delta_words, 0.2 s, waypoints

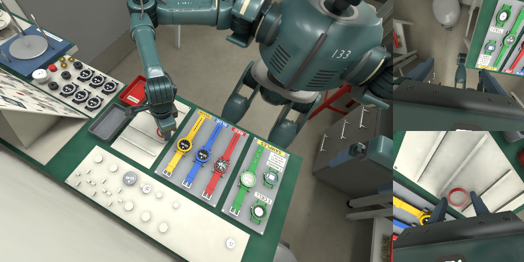R -57 614 323, 0 100 1, -43 -1 90, 55. L 428 443 132, 0 100 0, -86 0 51, 110. Base. Camera 622, 8 88 46, 100 -9 0

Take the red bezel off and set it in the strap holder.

R right 1 down 1 near 1 tipaway 0 open 7 L right 0 B500500500
